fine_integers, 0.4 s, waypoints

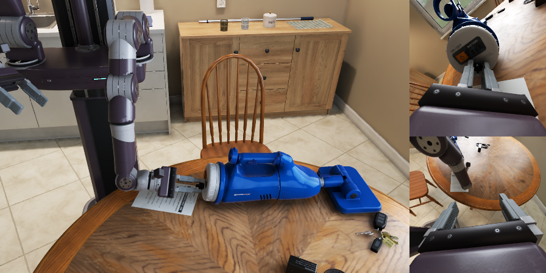R 367 -83 349, 39 70 -60, 92 -28 27, 94. L 431 371 60, 4 98 -20, 71 -17 -68, 22. Camera 1232 298 769, -83 10 -54, 12 99 0
36743,-8295,34918,-19490,-16594,-12011,9400,43074,37139,5995,-16887,-6718,-6033,2155

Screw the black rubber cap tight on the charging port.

36733,-8294,34918,-19488,-16600,-12022,9400,43042,37129,6026,-16999,-6412,-5788,1287
